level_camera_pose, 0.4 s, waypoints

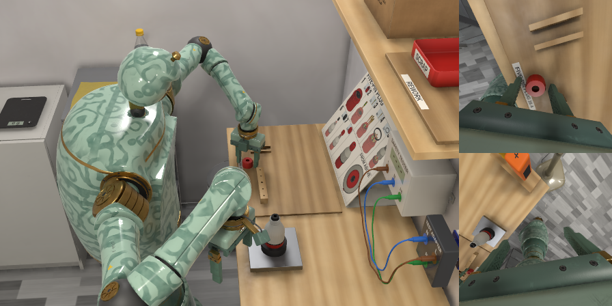R -10 904 758, 0 100 0, -55 0 -84, 110. L 40 1188 1431, -1 100 0, 90 1 -43, 55. Base. Camera 1216, -1 63 78, 100 2 0
R497726439500600500445500416110 L510797608499600500590501457055 B500500500

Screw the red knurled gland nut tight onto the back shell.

R498726439 L510797608499600500590501457029
